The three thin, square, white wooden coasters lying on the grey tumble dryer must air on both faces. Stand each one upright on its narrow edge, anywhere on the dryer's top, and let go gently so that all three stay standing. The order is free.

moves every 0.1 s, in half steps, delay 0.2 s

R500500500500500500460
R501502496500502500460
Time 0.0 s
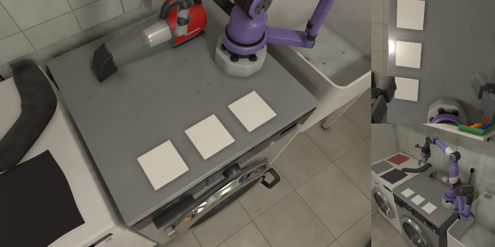C562 R493574341485596477434507575082

R499508490498506499460
R496514486496512499500
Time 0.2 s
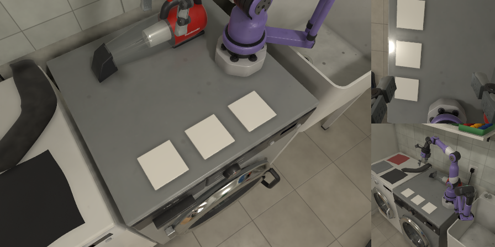C562 R493574341485596477434507575082

R496518485496516499500
R496528478493526496460
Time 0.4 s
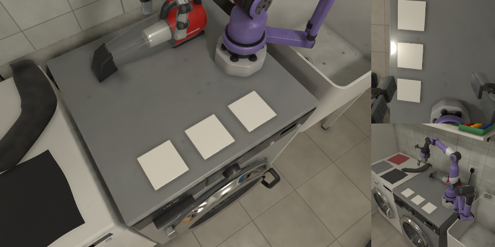C562 R493574340485596477435508576081

R493542467488538495460
R488564456484556494460
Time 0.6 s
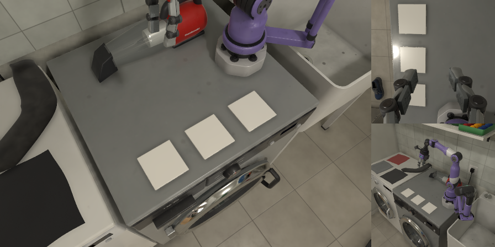C562 R492578337484596476442511581041

R485590442479574491460
R485606436476586488460
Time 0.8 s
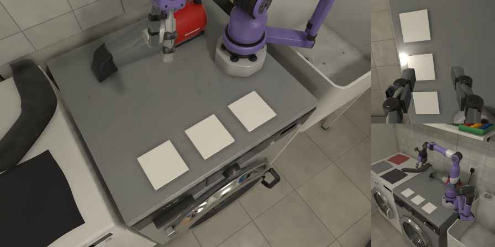C562 R491583333482595474457517589042

R488610437474590488462
R486612440472590489500
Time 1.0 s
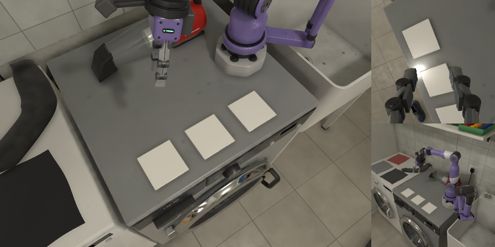C562 R489594326478594472486525596030

R487614441472588489500
R490610447474582488500
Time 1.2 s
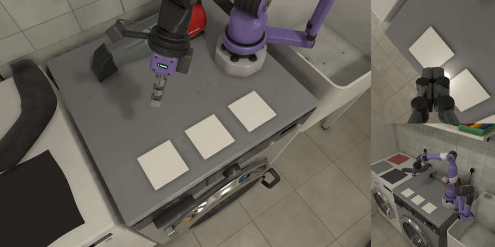C562 R488606320472592472520534592000

R492604455477574490500
R493586465481556492500
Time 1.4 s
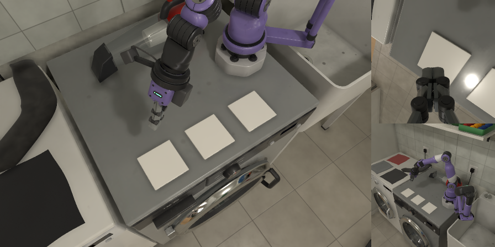C562 R486619314467591473549541577000

R495566474488534495500
R500540485493516496500
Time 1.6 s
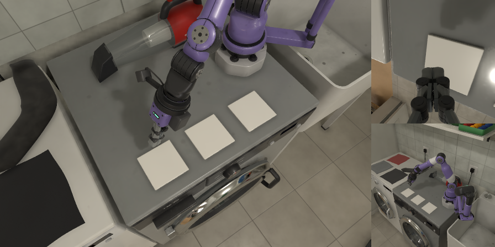C562 R485628310464590475565543563000

R500516494
hold
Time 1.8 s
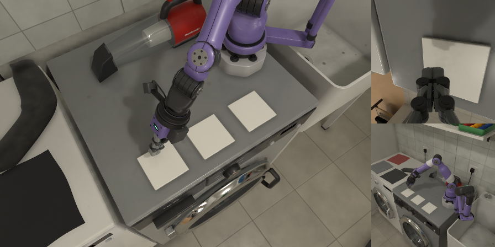C562 R484636307462589476574545550000

hold
R501504498
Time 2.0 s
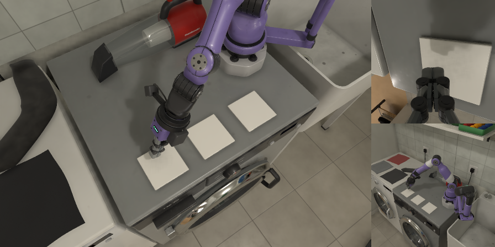C562 R484637307462589476575545549000

R502526493
R503546489500502500500
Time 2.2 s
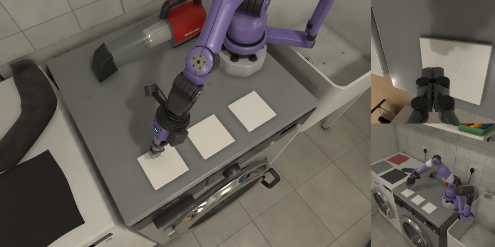C562 R484637307462589475575545549000

R502538491
R501520496
